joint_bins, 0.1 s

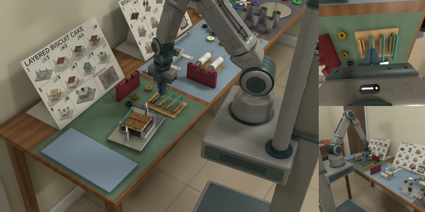R joints -9 33 -19 129 29 22 62, 440 -52 867, 0 0 -100, -99 13 0, 3. Torso joints 555. Base. Camera -145 1244 1982, 32 -70 -64, -91 -42 1

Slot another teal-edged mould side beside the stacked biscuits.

123 122 122 128 124 134 132 0 128 128 128 128
